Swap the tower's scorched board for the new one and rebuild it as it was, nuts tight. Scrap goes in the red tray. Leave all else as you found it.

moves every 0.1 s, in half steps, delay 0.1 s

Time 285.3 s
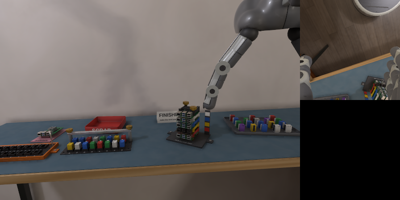C512 R551514322500600500408500538152t500408676i530590678m500590678r470590678e477399276

hold
B504500503
B513500511
B526501522
R500502506 B539501532
B549502539
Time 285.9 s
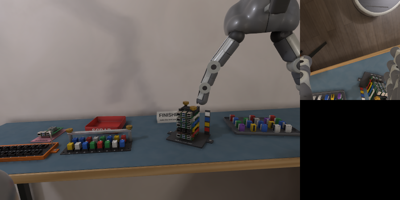C512 R550514335500600501406500534152t500408676i530590678m500590678r470590678e478399282

B556502545
R500500503 B560503549
R499500503 B561503550
B559503548
B554502543
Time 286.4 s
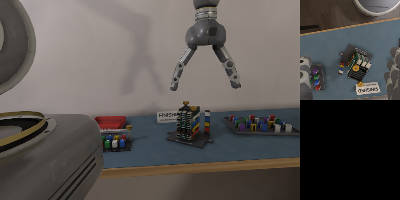C512 R541514384500600500401500516152t500408676i530590678m500590678r470590678e480399318

B547502537
B537501530
B525501520
B512501510
R502498495
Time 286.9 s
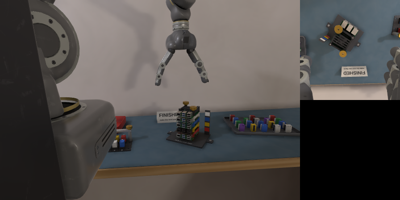C512 R530514415500600500400500505152t500408676i530590678m500590678r470590678e477399345

hold
hold
hold
hold
hold
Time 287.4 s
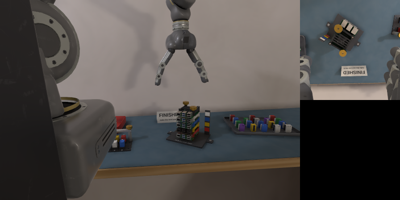C512 R530514414500600500400500505152t500408676i530590678m500590678r470590678e477399345

R501502497500522500500t500506500i500494500m500494500r500494500 B500500500
R503504497500548500500t500512500i500488500m500488500r500488500
R502504495500572500500
R503506492500592500500t500510499i500490499m500490499r500490499
R504506494500600500500t500508499i500489499m500489499r500489499
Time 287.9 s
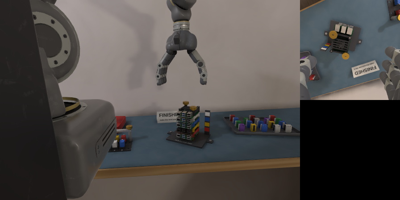C512 R531515413500600500411500546137t500419676i530579678m500579678r470579678e476399346

R504506494500602500500t500507500i500489500m500489500r500489500
R504506494499602498500t500506500i500488500m500488500r500488500
R502506493500602500500t500507500i500487500m500487500r500487500
R502504495500602500500t500507500i500488500m500488500r500488500
R504504494500602500500t500508499i500490500m500490500r500490500
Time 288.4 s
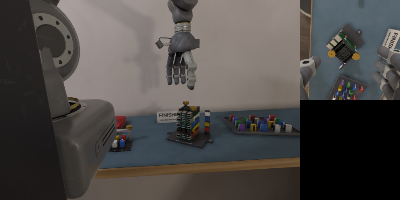C512 R532516411500600500490500599109t500428676i530561678m500561678r470561678e474399348

R504504494500602500500t500509499i500495500m500495500r500495500
R502506495500602500500t500510499i500496500m500496500r500496500
R502506495500600500500t500510500i500498500m500498500r500498500
R502504495500600500500t500501500i500498500m500498500r500498500
R504504494500602500500t500501500i500499500m500499500r500499500
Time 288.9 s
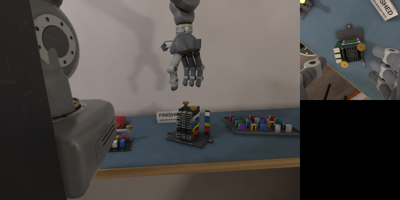C512 R533518410500600500577500564090t500440676i530553678m500553678r470553678e472399350

R502504495500602500500t500504500
R502504495499602498500i500498500m500498500r500498500
R502504495499602498500t500501500i500499500m500499500r500499500
R502506495500602500500t500502500i500501500m500501500r500501500
R505506496500604500500t500502500i500501500m500501500r500501500
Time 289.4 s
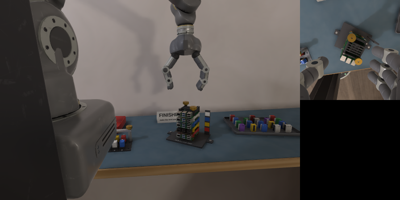C512 R534519408500600500596500470086t500443676i530552678m500552678r470552678e469400353

R505504496500606500500
R502504495499608498500
R502506493499608498500
R502506495500606500500
R504504494500606500500
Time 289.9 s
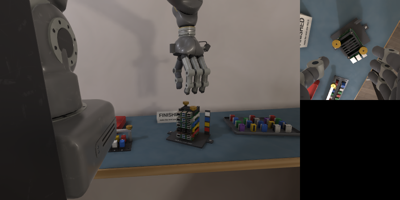C512 R535520407500600500524500403085t500444676i530553678m500553678r470553678e464402359

R504504494499608498500
R504506494499606498500
R504506494500606500500
R504506494500608500500
R504506494499606498500
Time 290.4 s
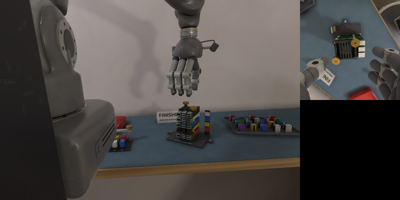C512 R536522405499600500428500430085t500444676i530553678m500553678r470553678e458406367

R503506492499598498500e464536551
R503506492500578500500e462546558
R503504497500552500500e465546554
R502502499500524500500
R500500500500506500500
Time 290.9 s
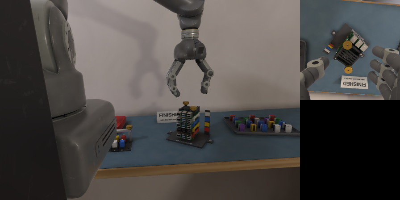C512 R537523404500600500400500496085t500444676i530553678m500553678r470553678e448416381

hold
hold
R502508493t500506500i500494500m500494500r500494500e498508507
R506516483t500512500i500488500m500488500r500488500e499516515
R510526477t500512500i500488500m500488500r500488500e501524525
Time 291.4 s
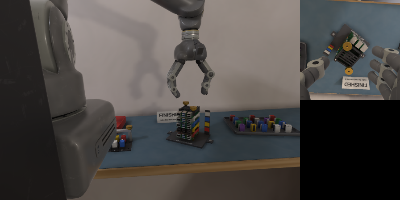C512 R537525403500600500400500497081t500447676i530551678m500551678r470551678e448418382

R511536474t500512500i500488500m500488500r500488500e502534533
R508542482t500512500i500488500m500488500r500488500e501538536
R503538492t500512500i500488500m500488500r500488500e502530527
R500530496t500512500i500488500m500488500r500488500
R499522498t500512500i500488500m500488500r500488500
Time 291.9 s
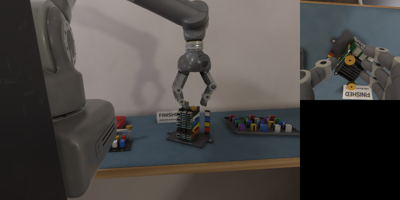C512 R539534398500600500400500497045t500464676i530532678m500532678r470532678e448426390

R500510500t500512500i500488500m500488500r500488500
Rt500512500i500489500m500489500r500489500
Rt500505500i500495500m500495500r500495500
Rt500505500i500496500m500500499r500496500
Rt500502499i500500499m500497499r500500499
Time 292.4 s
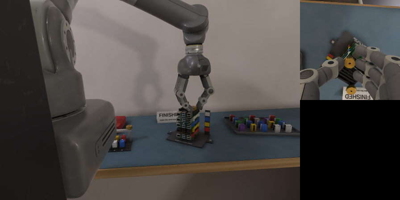C512 R539536398500600500400500497021t500476676i530518678m500521679r470518678e449427391

R500500500500492500500t500506498i500498499m500495498r500498499
R500500500500450500500t500510496i500496498m500492498r500496498
R500500500500406500500
R500500500500388500500t500510496i500496499m500491498r500496499
R498500501500384500500t500509497
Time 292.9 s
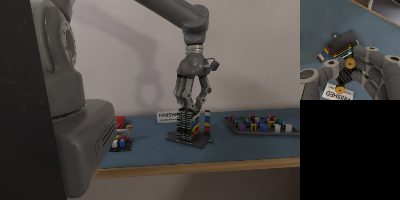C512 R539536398500600500413500451020t500478675i530515676m500521678r470515676e452422387

R498500501500384500500
R497500499500392500500
R497500499500432500500t500509497
hold
hold
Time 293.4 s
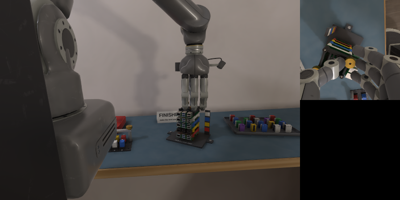C512 R539536398500600500481500402019t500478675i530513676m500521679r470513676e461412375

hold
R496500491t500505499m500495499
R491500482t500500499m500499500
R473500476t500499500i500502500m500502500r500502500e491484478
R457502472498500501500t500500499i500503500m500505500r500503500
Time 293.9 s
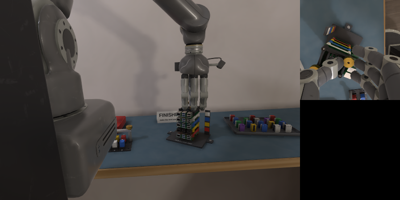C512 R538536397500600501481501402022t500473677i530513676m500519679r470513676e460411374

R464502456t500502499i500505500m500506500r500505500
R486502443t500500499i500509501m500507500r500509501
R516500449t500500498i500510501m500504499r500510501
R539500463t500499499m500502500
R546502493i500505501r500505501
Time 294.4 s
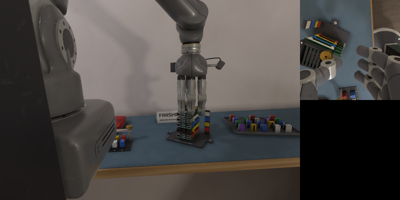C512 R535536386500600500481500402032t500472676i530522677m500527678r470522677e459406366

R544502519
R527500541t500500501i500502501r500502501
R505500552t500499501
R476500548
R453500533t500495502
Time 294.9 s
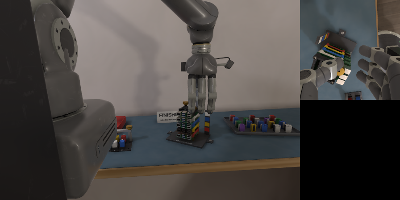C512 R543536393500600500480500402029t500474675i530526678m500527679r470526678e464410373

R441502502
R449502473
R475502452
R500502444t500504499
R527500453t500505499
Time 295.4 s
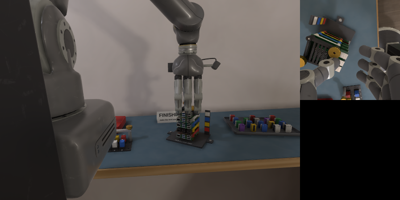C512 R532536390500600500481500402036t500467677i530526678m500527679r470526678e457407369

R547498473t500505499
R551500504t500502499
R540502532
R514500548t500499500
R490500551t500497501
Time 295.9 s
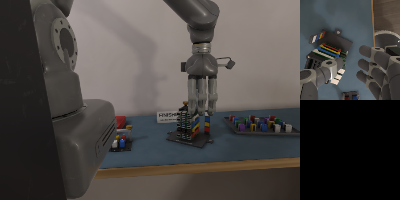C512 R543536389500600500481500402028t500475675i530526678m500527679r470526678e464409371

R464500540t500495501
R443502520t500494501
R443504486
R461502460t500501500
R488500447t500503500
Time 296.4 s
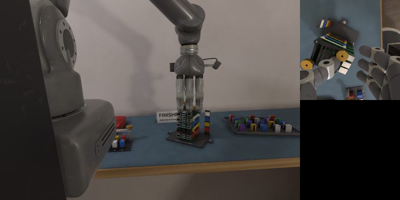C512 R533536394500600500481500402037t500467676i530526678m500527679r470526678e458409372

R513500446t500505500
R537500462t500506499
R553500488t500504499
R546500519
R529500540
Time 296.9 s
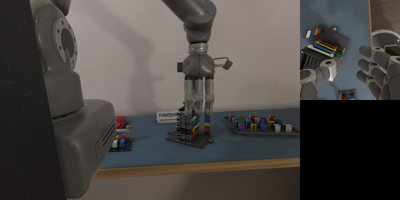C512 R540536386500600500481500402031t500473676i530526678m500527679r470526678e462407369

R503500551t500497501
R479500551
R452502532t500493502
R437504503t500495501
R450500470
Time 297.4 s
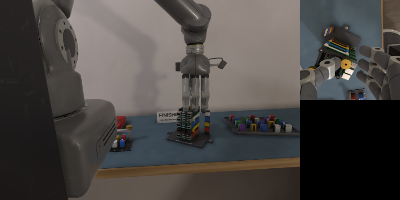C512 R537536396500600500480500402035t500468677i530526678m500527679r470526678e461411374

R474498450e492472458
R501500446t500503499
R526500451t500505499
R546500476t500505499
R553502505t500503500
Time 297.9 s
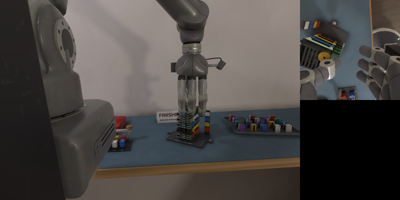C512 R535536385500600500481500402033t500471676i530526678m500527679r470526678e459406366

R538502532
R517500549
R489500549t500497501
R468500540t500495501
R465502525t500495501
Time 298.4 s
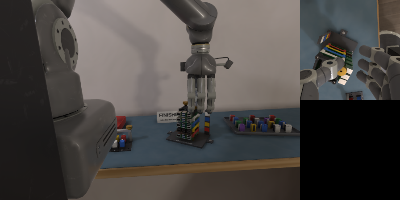C512 R543536394501600500480500402030t500473676i530526678m500527679r470526678e463411373

Rt500499500
R495500498
hold
R492500497t500502500
R476500492
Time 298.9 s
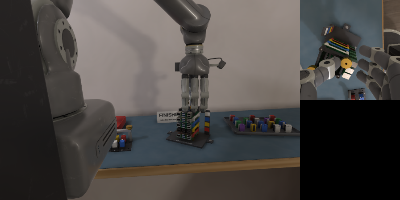C512 R539536396500600500481500402035t500469676i530526678m500527679r470526678e461410373

R461500483t500504499
R467500464
R484500448t500506499
R513500450
R534498461t500505499
